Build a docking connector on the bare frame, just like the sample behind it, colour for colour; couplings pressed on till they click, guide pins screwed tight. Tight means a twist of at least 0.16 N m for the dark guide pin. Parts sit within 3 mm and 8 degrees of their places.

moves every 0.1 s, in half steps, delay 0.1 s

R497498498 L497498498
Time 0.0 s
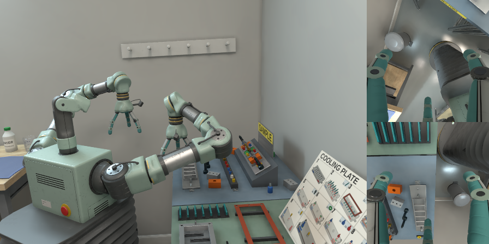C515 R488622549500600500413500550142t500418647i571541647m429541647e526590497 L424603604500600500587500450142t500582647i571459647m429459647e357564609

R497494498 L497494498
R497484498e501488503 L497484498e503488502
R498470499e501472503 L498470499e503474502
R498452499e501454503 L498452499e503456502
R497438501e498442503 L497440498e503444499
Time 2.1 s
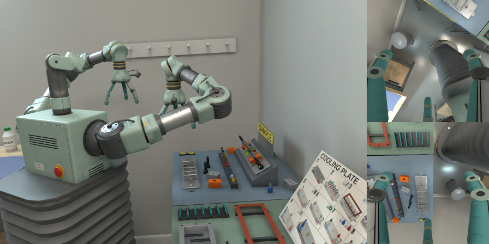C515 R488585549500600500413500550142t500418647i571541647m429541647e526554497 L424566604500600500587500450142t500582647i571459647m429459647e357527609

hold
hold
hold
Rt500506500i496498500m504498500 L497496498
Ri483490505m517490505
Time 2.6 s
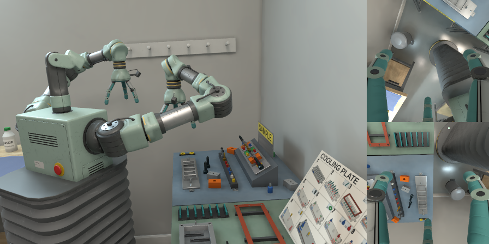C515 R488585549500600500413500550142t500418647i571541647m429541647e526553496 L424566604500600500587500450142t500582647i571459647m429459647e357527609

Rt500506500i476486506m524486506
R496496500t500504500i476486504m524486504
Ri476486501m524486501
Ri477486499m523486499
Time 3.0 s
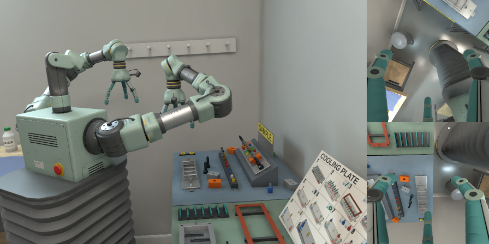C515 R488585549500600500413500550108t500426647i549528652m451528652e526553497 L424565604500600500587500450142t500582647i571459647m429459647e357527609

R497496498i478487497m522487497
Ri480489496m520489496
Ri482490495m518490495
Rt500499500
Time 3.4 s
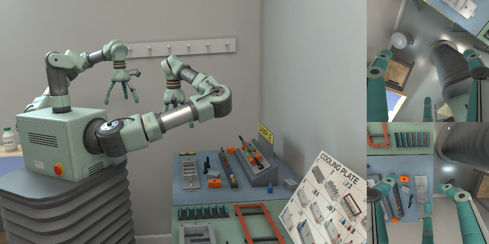C515 R488585549500600500413500550066t500427647i522512650m478512650e526553497 L424565604500600500587500450142t500582647i571459647m429459647e357527609

hold
hold
hold
hold
R495496497
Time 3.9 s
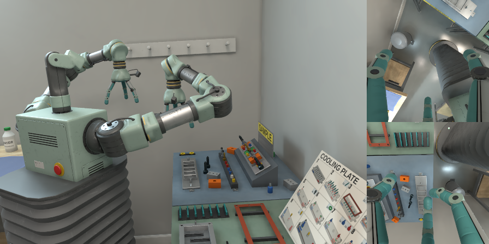C515 R488585549500600500413500550049t500426647i510506646m490506646e526553497 L424565604500600500587500450142t500582647i571459647m429459647e357527609

R494494499
hold
R494494499
hold
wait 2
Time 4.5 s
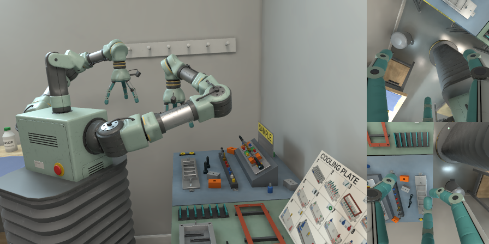C515 R488584548500600500413500550049t500426647i510506646m490506646e526553497 L424565604500600500587500450142t500582647i571459647m429459647e357527609

R507518504500496500500t500498500 Lt500493500i494503500m506503500
R516542512500492500500 Lt500488500i489506500m511506500
R531576522500488500500 Lt500489500i490506500m510506500
R543602529500484500500 Lt500491500i491506500m509506500
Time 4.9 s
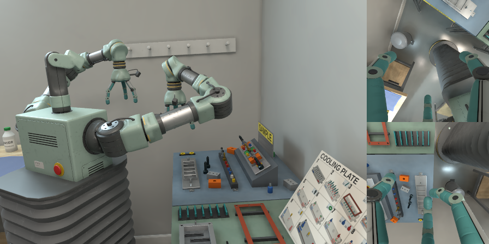C515 R489588549500600500412500548050t500424647i510506646m490506646e526554497 L424565604500600500587500450129t500572647i562464647m438464647e357527609

R552620534501480498500 Lt500494500i491506500m509506500
R557630537501478498500 Lt500495500i490505500m510505500
R558634540501478498500 Lt500495500i490505500m510505500
R558636540501478498500 Lt500493500i490505500m510505500
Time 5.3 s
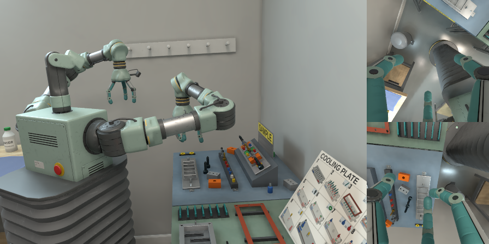C515 R498606555500600500408500539050t500424647i510506646m490506646e529564495 L424565604500600500587500450105t500564647i551470647m449470647e357527609

R558638540501478498500 Lt500492500i490506500m510506500
R560638541501478498500 Lt500492500i490506500m510506500
R560638541501476498500 Lt500492500i490506500m510506500
R560636541501476498500 Lt500492500i490506500m510506500
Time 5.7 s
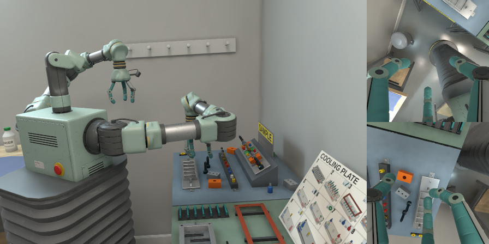C515 R507628561500600500404500527050t500424647i510506646m490506646e529576495 L424565604500600500587500450081t500554647i539477647m461477647e357527609

R556632539501478498500 Lt500492500i489506500m511506500
R553622537503480499500 Lt500489500i489507500m511507500
R543600529503486499500 Lt500488500i489507500m511507500
R531576522503490499500 Lt500488500i495503500m505503500
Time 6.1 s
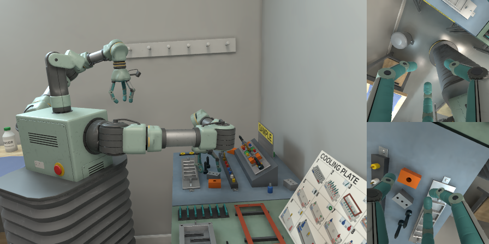C515 R516648568500600500401500516050t500424647i510506646m490506646e528586498 L424565604500600500587500450053t500542647i527485647m473485647e357527609

R518546513 Lt500487499i495503499m505503499
Lt500487500
Lt500495498i490505496m510505496
Lt500498500i499500500m501500500
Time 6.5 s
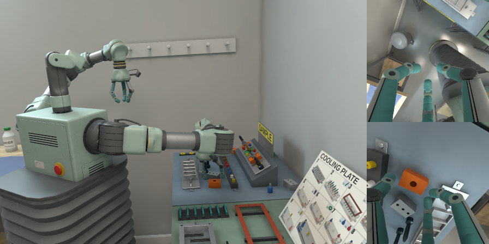C515 R520656570500600500401500513050t500424647i510506646m490506646e527591500 L424565604500600500587500450033t500526647i520488646m480488646e357527609

Lt500495499i496502499m504502499
Lt500485495i487508493m513508493
Lt500499500i500501500m500501500
Lt500503502i506496503m494496503
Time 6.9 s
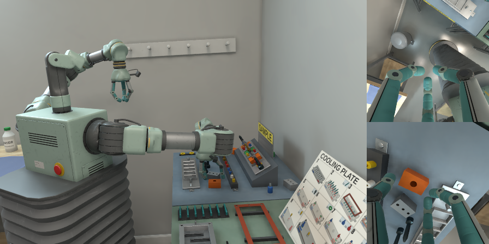C515 R520656570500600501401500513050t500424647i510506646m490506646e527591499 L424565604500600500587500450011t500517643i511494642m489494642e357527609

L494498499t500506503
L492496498i505497502m495497502
hold
hold
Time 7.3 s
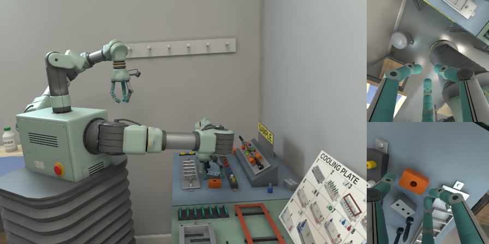C515 R520656570500600501401500513050t500424647i510506646m490506646e527591499 L424565604500600500587500450028t500523646i519489646m481489646e356527609

hold
hold
R502510501t500498499
R503524504497498501500
R503534504
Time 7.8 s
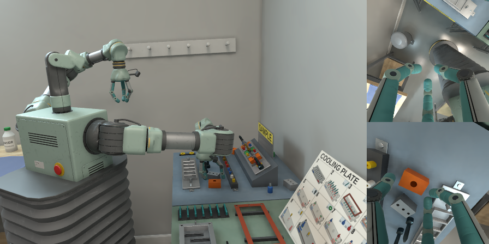C515 R520657570500600501401500513051t500423646i510506646m490506646e527591499 L423565604500600500587500450029t500523647i519489646m481489646e356527609

R499536502
R498524499500500500500
hold
hold
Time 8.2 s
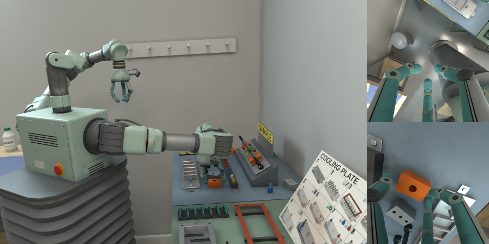C515 R520663570500600499401500512051t500422646i510506646m490506646e527594501 L423565604500600500587500450029t500523647i519489646m481489646e356527609

hold
hold
hold
Rt500511503
hold
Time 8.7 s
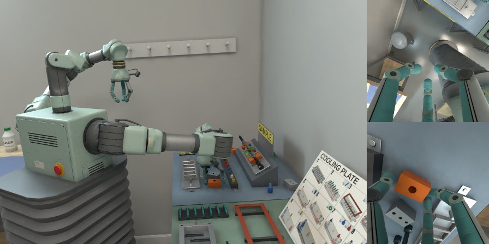C515 R521663570500600500401500512051t500423646i510506646m490506646e527594501 L423565604500600500587500450029t500523647i519489646m481489646e356527609

Rt500511502
Rt500512502
Rt500512501
Rt500512501i501499500m499499500
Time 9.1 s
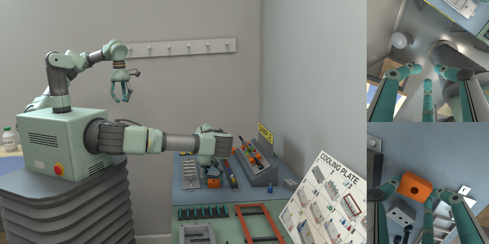C515 R521663570500600500401500512043t500436649i510507647m490507647e527594501 L423565604500600500587500450029t500523647i519489646m481489646e356527609

Rt500512501i501497500m499497500
Rt500513501i501495500m499495500
Ri500494499m500494499
Ri499493499m501493499
Rt500512500i498493498m502493498
hold
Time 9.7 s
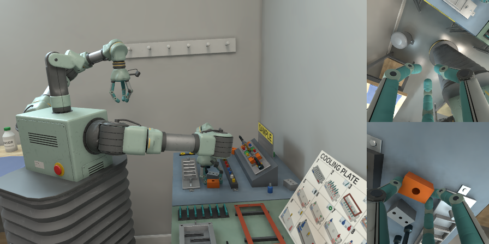C515 R521663570500600500401500512042t500439649i510508647m490508647e527594501 L423565604500600500587500450029t500523647i519489646m481489646e356527609

hold
R498494499
R495488502
R482470511500498500500
R461450524501494498500
R431438546501488498500
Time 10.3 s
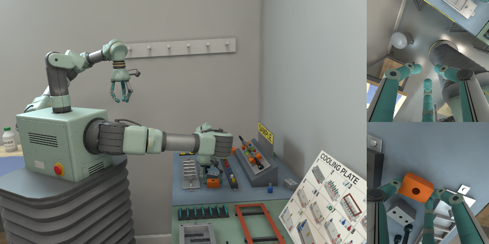C515 R520662571500600500401500512042t500439649i510508647m490508647e527594501 L423565604500600500587500450029t500523647i519489646m481489646e356527609

R402434564500484500500
R384446579500482500500
R380460582500482500500
R396486570498486499500
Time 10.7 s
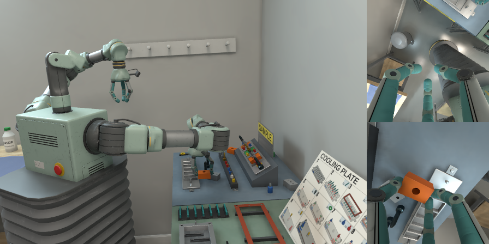C515 R508653579500600500400500505042t500439649i510508647m490508647e524590510 L423565604500600500587500450029t500523647i519489646m481489646e356527609

R420506552500490500500
R451522530500494500500
R477526512
R490520501
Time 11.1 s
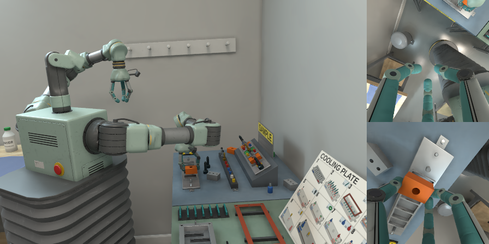C515 R495652589500600499400500499042t500439649i510508647m490508647e519590523 L423565604500600500587500450029t500523647i519489646m481489646e356527609

R497510498
hold
hold
hold
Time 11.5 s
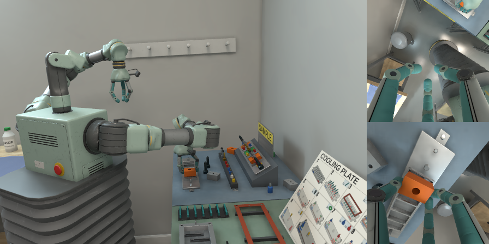C515 R494655589500600500400500498042t500439649i510508647m490508647e518592523 L423565604500600500587500450029t500523647i519489646m481489646e356527609

R500498500
R500500500499500502500
R502504501
R500506500
R500510500
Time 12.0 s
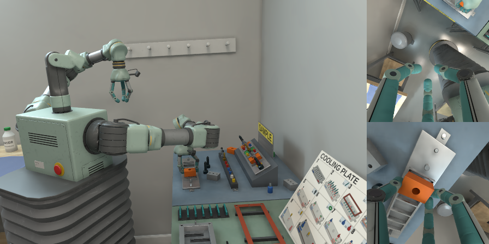C515 R494656589499600499400499498042t500439649i510508647m490508647e518592523 L423565604500600500587500450029t500523647i519489646m481489646e356527609

R498510499
R498510499
R497510496
R497510496
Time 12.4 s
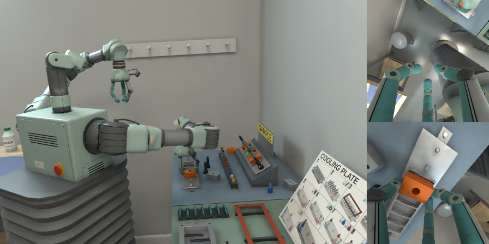C515 R494658590499600499400499498042t500439649i510508647m490508647e517593523 L423565604500600500587500450029t500523647i519489646m481489646e356527609

R499510497
R498508499
hold
hold
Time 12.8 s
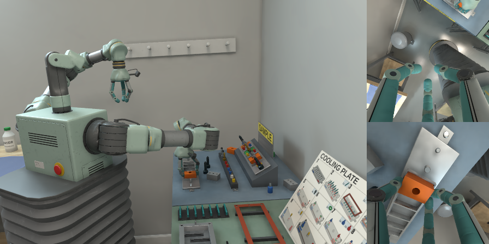C515 R494660589499600499400499498042t500439649i510508647m490508647e517595523 L423565604500600500587500450029t500523647i519489646m481489646e356527609

hold
hold
Rt500490498i503502500m497502500
hold
Rt500490498
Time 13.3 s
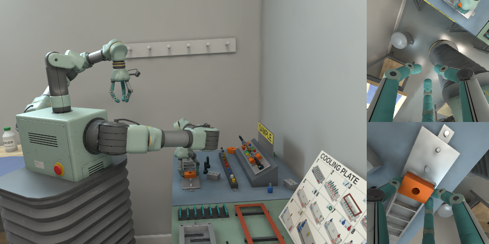C515 R494660590499600499400499498046t500435648i511509647m489509647e517595523 L423565604500600500587500450029t500523647i519489646m481489646e356527609

Rt500492499i503501500m497501500
R499498497t500496500i503501500m497501500
Rt500497500i504500500m496500500
Rt500497500i504500500m496500500
